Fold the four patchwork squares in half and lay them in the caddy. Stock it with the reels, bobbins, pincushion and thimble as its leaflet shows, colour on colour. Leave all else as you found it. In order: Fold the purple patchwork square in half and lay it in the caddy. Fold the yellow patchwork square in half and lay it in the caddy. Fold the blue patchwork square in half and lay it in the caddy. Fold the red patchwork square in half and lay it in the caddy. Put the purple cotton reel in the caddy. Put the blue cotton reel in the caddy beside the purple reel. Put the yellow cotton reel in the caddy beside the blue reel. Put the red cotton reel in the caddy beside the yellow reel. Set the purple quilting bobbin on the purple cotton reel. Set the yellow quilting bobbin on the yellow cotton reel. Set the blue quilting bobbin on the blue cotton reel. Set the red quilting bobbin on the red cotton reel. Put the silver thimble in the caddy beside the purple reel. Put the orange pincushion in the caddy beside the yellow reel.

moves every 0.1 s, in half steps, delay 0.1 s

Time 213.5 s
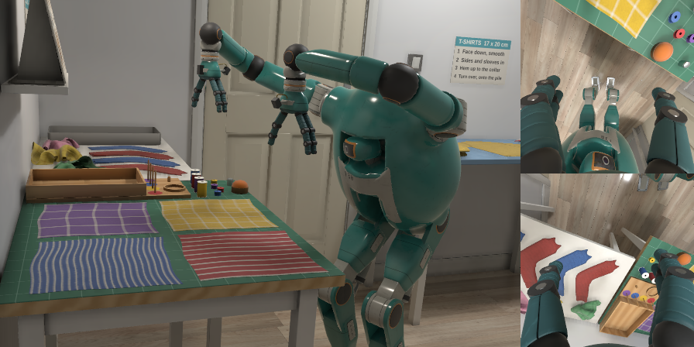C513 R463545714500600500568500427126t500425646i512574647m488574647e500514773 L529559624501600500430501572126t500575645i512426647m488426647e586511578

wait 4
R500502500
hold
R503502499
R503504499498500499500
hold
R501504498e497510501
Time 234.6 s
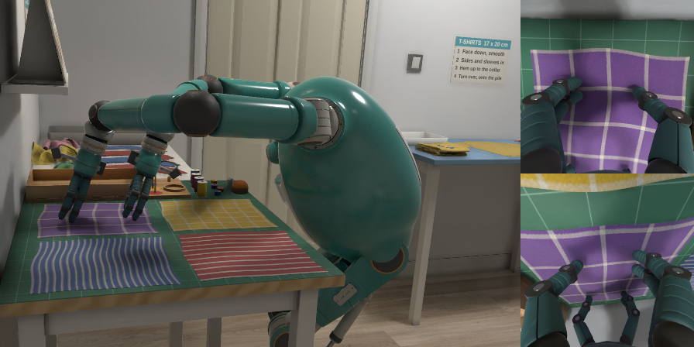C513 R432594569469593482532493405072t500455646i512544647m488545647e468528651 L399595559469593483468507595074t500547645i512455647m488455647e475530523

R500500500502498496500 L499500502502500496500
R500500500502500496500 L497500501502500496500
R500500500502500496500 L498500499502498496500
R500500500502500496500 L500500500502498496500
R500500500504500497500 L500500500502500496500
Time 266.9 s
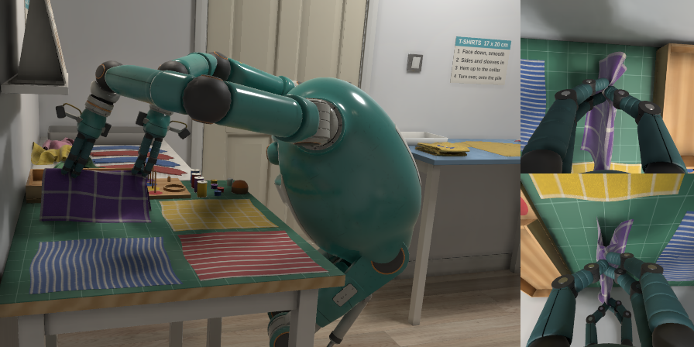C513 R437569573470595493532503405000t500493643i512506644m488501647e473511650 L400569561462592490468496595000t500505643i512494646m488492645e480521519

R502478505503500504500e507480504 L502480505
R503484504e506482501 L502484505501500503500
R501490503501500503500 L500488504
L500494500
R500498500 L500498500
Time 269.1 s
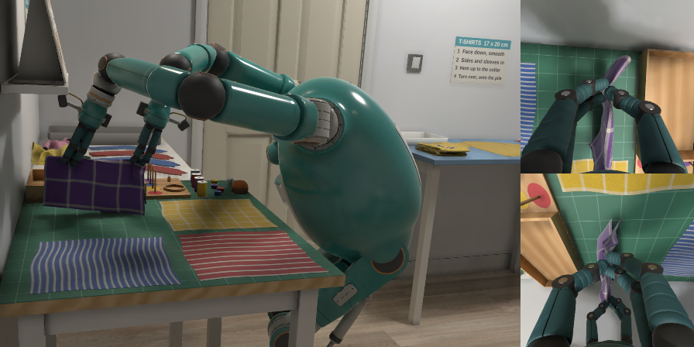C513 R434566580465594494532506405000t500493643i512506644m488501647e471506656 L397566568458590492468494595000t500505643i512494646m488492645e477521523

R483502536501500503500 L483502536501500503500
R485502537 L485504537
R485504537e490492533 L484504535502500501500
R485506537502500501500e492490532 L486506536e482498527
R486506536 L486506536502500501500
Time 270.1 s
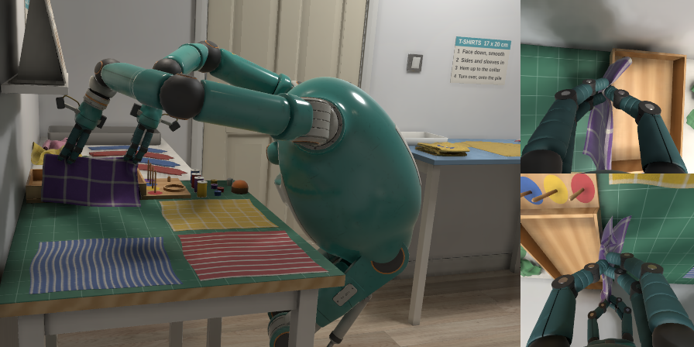C513 R425570602464593497532509406000t500493643i512506644m488501647e463505676 L387570589456589494468490594000t500505643i512494646m488492645e465523539

R486512536 L488512536502500501500
R486512536502500501500e496498525 L488514536504500502500
R488514536503500499500e498496526 L487514534
R488514536504500500500 L489514535503500499500
R489514535 L488512536504500500500
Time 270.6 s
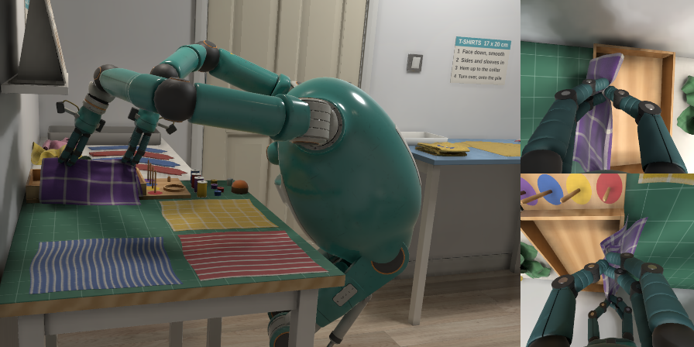C513 R421573612463593499532512406000t500493643i512506644m488501647e462505684 L384573599455589496468488594000t500505643i512494646m488492645e461526547

R488516536502500501500 L488516536504500502500
R489516535504500502500 L489516535504500502500
R491514531 L489514530
R492512525502500501500 L491512527502500501500
R492510520502500501500 L493508521
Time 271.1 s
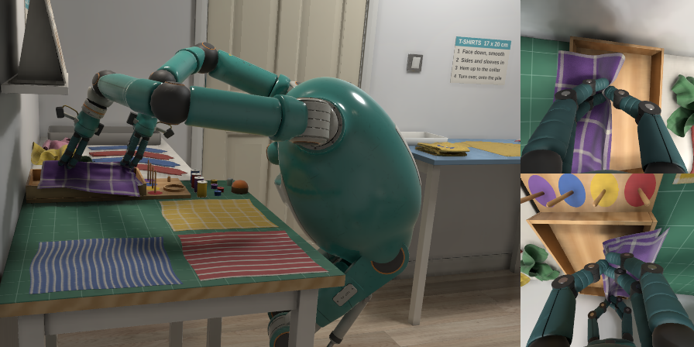C513 R418577621462592501532515406000t500493643i512506644m488501647e461506690 L381577608454589498468485594000t500505643i512494646m488492645e458529554

R495508513 L495506513502500501500
R499502506502500501500
L499502502
R500500500
hold
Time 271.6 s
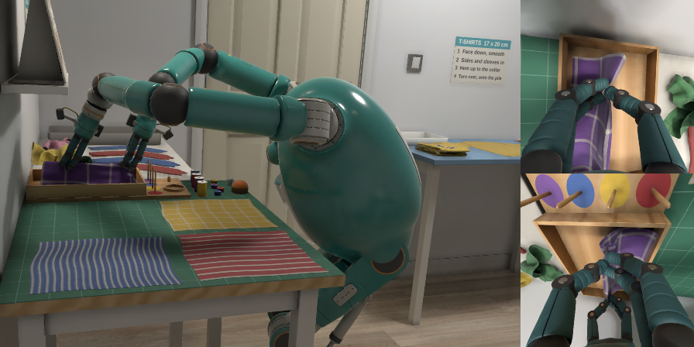C513 R418578623461592502532516407000t500493643i512506644m488501647e461506691 L380578610454589499468484593000t500505643i512494646m488492645e457529556

hold
hold
R498502504 L499502502
R498504508 L499504506502500501500
R496508512 L496508512
R494510515502500501500 L494512515
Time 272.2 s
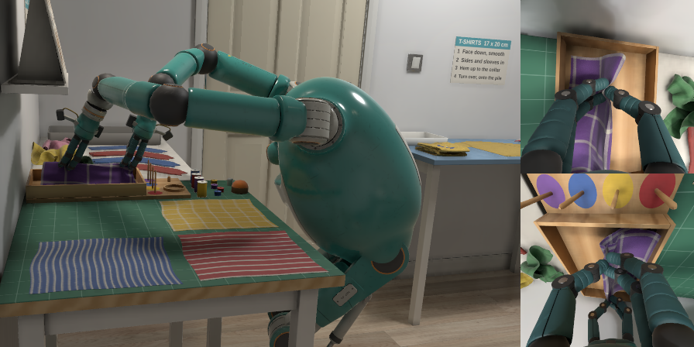C513 R417579624461592502532516407000t500493643i512506644m488501647e460507693 L379579611454589500468484593000t500505643i512494646m488492645e457530556

R494514520 L493514519502500501500
R493514521503500499500 L492516520
R492514523504500500500e500502509 L492516523502500501500
R492516525e501500512 L492516523502500501500
R492516523 L492514520504500502500
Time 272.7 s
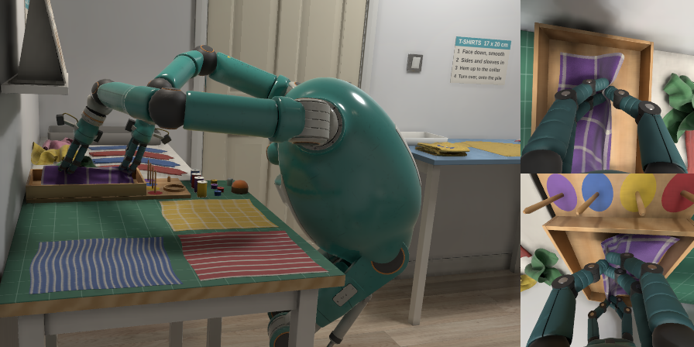C513 R415583630461592505532519407000t500493643i512506644m488501647e460508696 L377583617453588501468482593000t500505643i512494646m488492645e456533562

R491514522502500501500 L492514520
R491514522 L491514522
R492514523 L491514522502500501500
R492514523502500501500 L491512522
R491514522 L493512521
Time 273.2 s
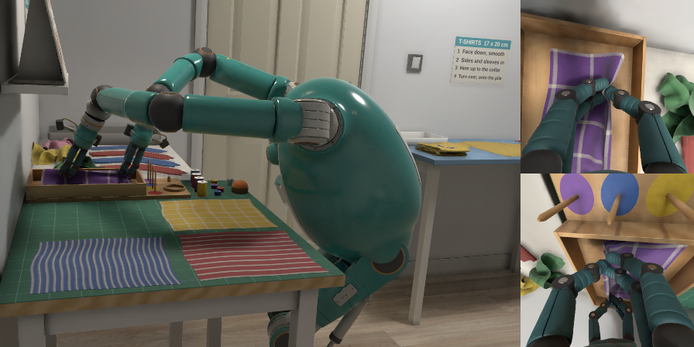C513 R412587637460591506532520407000t500493643i512506644m488501647e460510700 L375587623452588503468480593000t500505643i512494646m488492645e455535568

R492514520 L493512519
R493512519 L493510517502500501500
R495508513 L495508513
R497504510 L495504509
hold
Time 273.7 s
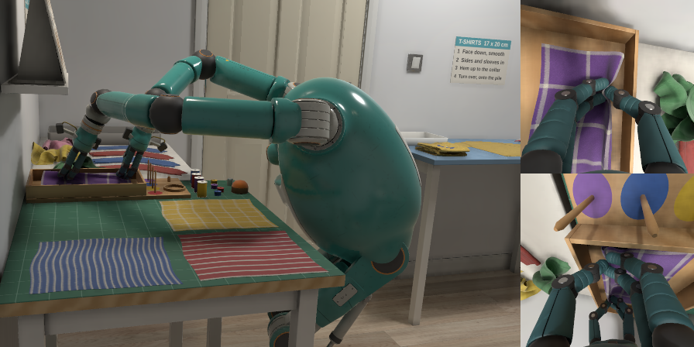C513 R411590641460591506532520407000t500493643i512506644m488501647e459511703 L373590627452588503468479593000t500505643i512494647m488492645e454537572

L499500502
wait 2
Rt500506498m500492496 Lt500494498i500508497m500502499
Rt500499500i500504501m500502498 Lt500502500i500500498m500498500
Rt500491501i500509502m500512499 L500500500501500498500t500511502i500492500m500493502
Rt500488502i500510503m500516500 Lt500514502i500489500m500492502
Rt500489502m500515500 Lt500512502i500490501
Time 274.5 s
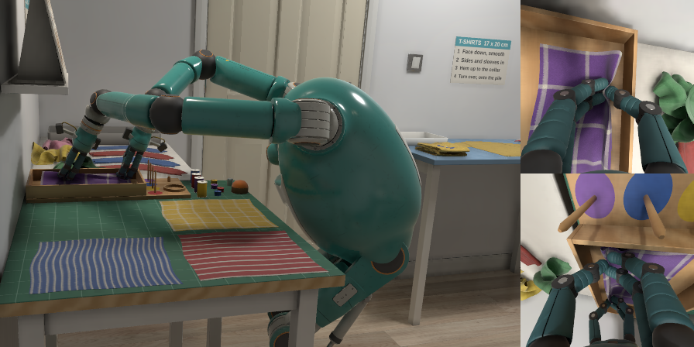C513 R411590641460591506532520407003t500489644i512512645m488507646e459511704 L373590627452588504468479592004t500510645i512490646m488488646e454537573

Rt500495501i500504501m500508500 Lt500505500
Rm500503500 Li500498500
hold
hold
R499500502 L499500502
hold
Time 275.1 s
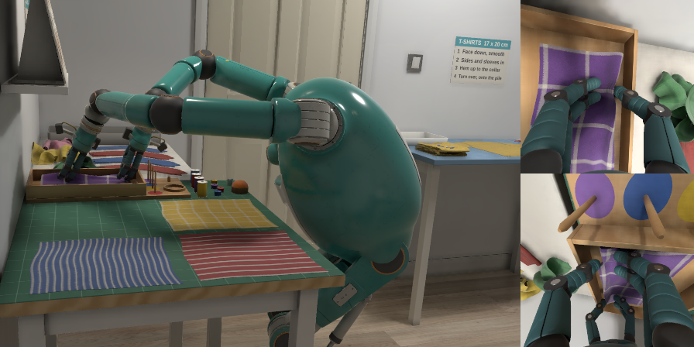C513 R410590641460591506532520407018t500482646i512517647m488518646e459511704 L373590628453588504468479592018t500518645i512483647m488483647e454537573

R498502504 L501500503
L501500503
R499500502 L499500502
R501498503 L499498502
R501496503
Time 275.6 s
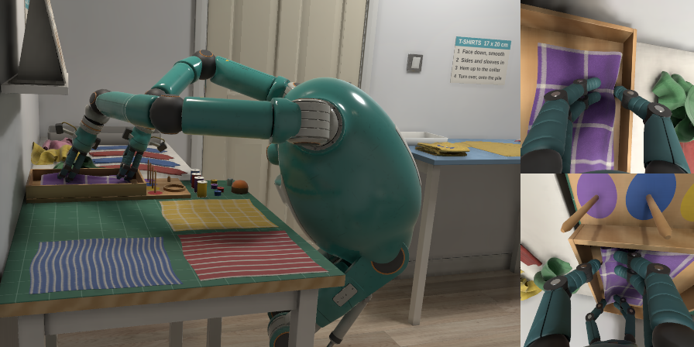C513 R410590642460591506532520407018t500482645i512517647m488518646e460512704 L373590628453588504468479593018t500518645i512483647m488483647e454537573

R500494500 L500494500498500499500
R501490498 L501488498
R504484497498500499500 L504484497497500501500
R505478494496500498500 L505478494496500500500
R507470490494500499500e507480504 L509472491495500497500
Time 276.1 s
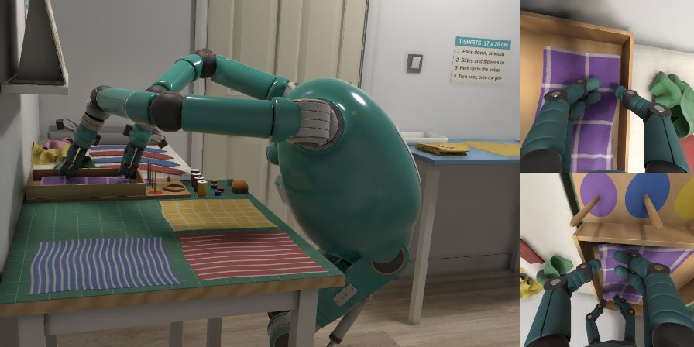C513 R411587641460592505532519407018t500482645i512517647m488518646e460510705 L373586627453588502468481593018t500518645i512483647m488483647e454535573

R508466489494500499500 L510466489495500497500
R510464485495500497500 L511464483494500499500
R513464480495500497500 L511466479
R512466477 L510468476496500498500
R512474477496500498500 L511472479495500497500
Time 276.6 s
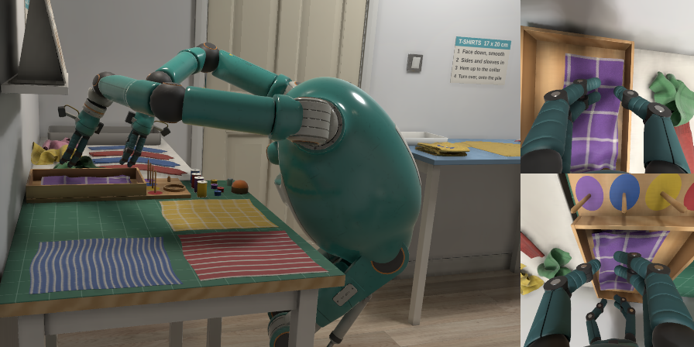C513 R414577636462592501532514406018t500482645i512517647m488518646e462505705 L377577623454589498468486594018t500518645i512483647m488483647e455529570

R508484484 L510482485
R503492495
hold
hold
R498504499496500498500
